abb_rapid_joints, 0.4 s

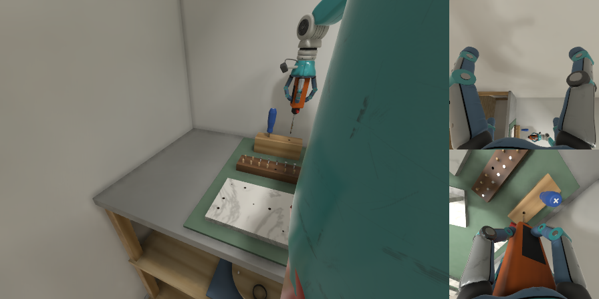R joints 27 112 -72 73 129 -59 41, 220 -763 252, 0 -1 -100, 16 -99 0, 37, tips 0 -25 122, 24 0 122, 0 25 122, -26 0 122. L joints -11 31 22 74 129 -63 121, 397 497 154, 85 -52 -1, 37 60 71, 126, tips 0 86 115, 86 0 114, 0 -86 115, -86 0 115. Torso joints 621. Base. Head -59 30. Camera 122 -78 401, 45 -74 -50, -86 -52 0
T_ROB_R: MoveAbsJ [26.7,112.3,-72.1,72.8,129.2,-58.9,41.0], vmax, fine, tool0;
T_ROB_R: g_MoveTo 36.6;
T_ROB_R: Set_thumb [0.0,-25.0,121.9];
T_ROB_R: Set_index [23.8,0.0,122.0];
T_ROB_R: Set_middle [0.0,25.0,121.8];
T_ROB_R: Set_ring [-26.3,0.0,121.9];
T_ROB_L: MoveAbsJ [-11.1,30.9,22.3,74.3,129.4,-62.8,121.3], vmax, fine, tool0;
T_ROB_L: g_MoveTo 126.1;
T_ROB_L: Set_thumb [0.0,85.7,115.1];
T_ROB_L: Set_index [85.9,0.0,114.5];
T_ROB_L: Set_middle [0.0,-86.4,114.8];
T_ROB_L: Set_ring [-86.2,0.0,114.7];
Set_torso [621.5];
Set_base [0.0,0.0,0.0];
Set_head [-58.9,29.9];

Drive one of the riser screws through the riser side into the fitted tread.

T_ROB_R: MoveAbsJ [26.7,112.6,-72.2,73.0,129.4,-58.9,41.0], vmax, fine, tool0;
T_ROB_R: g_MoveTo 21.7;
T_ROB_R: Set_thumb [0.0,12.1,93.3];
T_ROB_R: Set_index [-22.2,0.0,77.5];
T_ROB_R: Set_middle [0.0,-21.0,78.9];
T_ROB_R: Set_ring [21.5,0.0,78.9];
T_ROB_L: MoveAbsJ [-11.2,30.9,22.4,74.4,129.5,-62.9,121.3], vmax, fine, tool0;
T_ROB_L: Set_thumb [0.0,85.9,114.7];
T_ROB_L: Set_index [86.8,0.0,113.9];
T_ROB_L: Set_middle [0.0,-86.3,114.5];
T_ROB_L: Set_ring [-86.6,0.0,114.2];
Set_base [-3.2,0.3,-0.3];
Set_head [-58.8,29.9];
